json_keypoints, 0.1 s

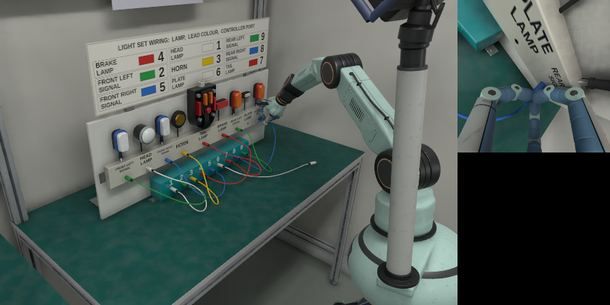R 661 -393 135, 61 -11 -78, 31 -88 37, 1, tips 0 -10 133, 5 3 129, -8 7 134. Base. Camera -205 989 774, 54 -71 -44, -79 -62 2
{"arm": {"points": [587.8, -379.1, 229.4, 657.9, -383.3, 131.5, 664.5, -402.1, 139.4], "thumb": [0.0, -9.7, 132.9], "index": [5.4, 2.9, 129.1], "middle": [-8.1, 6.5, 133.8]}, "base": [0.0, 0.0, 0.000]}

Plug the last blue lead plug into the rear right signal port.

{"arm": {"points": [587.9, -378.6, 229.0, 658.7, -383.6, 131.7, 664.8, -401.1, 139.1], "thumb": [0.0, -2.5, 127.9], "index": [2.0, 1.2, 126.3], "middle": [2.2, -1.4, 125.6]}, "base": [0.1, 0.0, 0.000]}
